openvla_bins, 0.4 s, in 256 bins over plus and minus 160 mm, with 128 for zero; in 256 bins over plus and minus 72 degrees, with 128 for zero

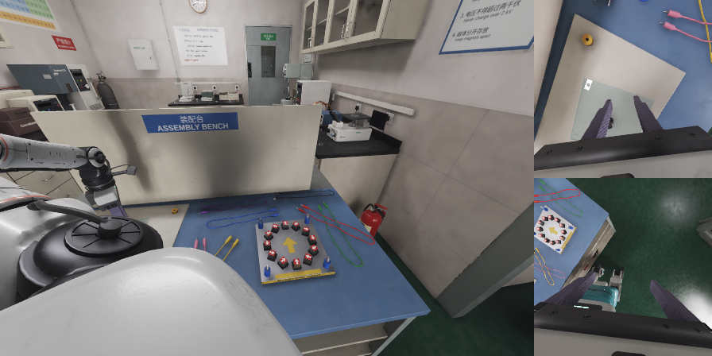R 311 77 -28, 0 85 53, 59 43 -68, 128. L -497 164 628, 1 85 53, 65 40 -65, 50. Base. Head 54 32. Camera 575, 0 -85 -53

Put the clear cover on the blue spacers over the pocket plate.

128 128 128 128 128 128 255 58 141 124 128 105 114 100 128 128 128 128 128
